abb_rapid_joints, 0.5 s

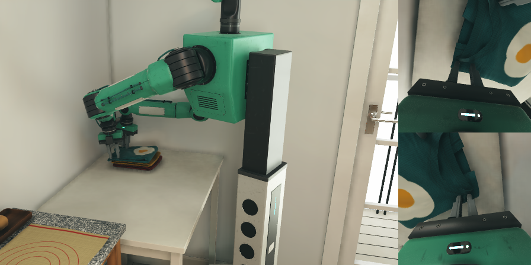R joints 41 3 -35 56 23 -85 -75, 699 -92 843, 8 2 -100, 97 21 9, 13. L joints 65 11 -95 56 82 -70 -7, 644 37 841, -11 -8 -99, -80 -59 14, 26. Torso joints 800. Base. Camera -705 1300 1586, 53 -78 -32, -82 -57 3
T_ROB_R: MoveAbsJ [40.9,2.7,-35.4,56.4,22.8,-85.5,-75.3], vmax, fine, tool0;
T_ROB_R: g_MoveTo 13.3;
T_ROB_L: MoveAbsJ [64.6,10.5,-94.6,56.2,81.6,-69.8,-6.8], vmax, fine, tool0;
T_ROB_L: g_MoveTo 25.6;
Set_torso [800.2];
Set_base [0.0,0.0,0.0];

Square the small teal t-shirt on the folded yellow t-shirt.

T_ROB_R: MoveAbsJ [40.8,2.7,-35.4,56.2,22.8,-85.4,-75.3], vmax, fine, tool0;
T_ROB_R: g_MoveTo 13.5;
T_ROB_L: MoveAbsJ [64.1,10.1,-93.8,54.9,82.9,-70.4,-8.2], vmax, fine, tool0;
T_ROB_L: g_MoveTo 15.2;
Set_base [0.0,-0.1,0.0];
